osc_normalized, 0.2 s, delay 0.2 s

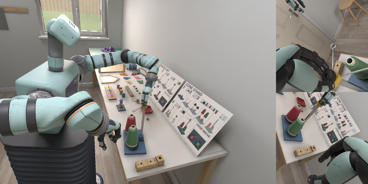R 331 -336 312, 0 0 -100, 69 72 0, 18, tips 13 18 104, 13 61 105, 5 37 62. L 471 -8 278, 0 0 -100, 22 97 0, 20, tips 12 -22 104, 20 -56 105, 5 -54 105. Base. Camera 377 -724 701, 7 89 -46, 100 -3 8

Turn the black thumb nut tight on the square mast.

[0.000, 0.000, 0.000, 0.000, 0.000, 0.000, 0.55, 0.000, 0.000, 0.000, 0.000, 0.000, 0.000, 0.000, 0.000, 0.000, -0.003, 0.001, 0.002, 0.002, 0.002, 0.042, 0.48, 0.002, 0.039, 0.008, -0.002, -0.029, 0.007, 0.000, -0.017, 0.007, 0.000, 0.000, 0.000]
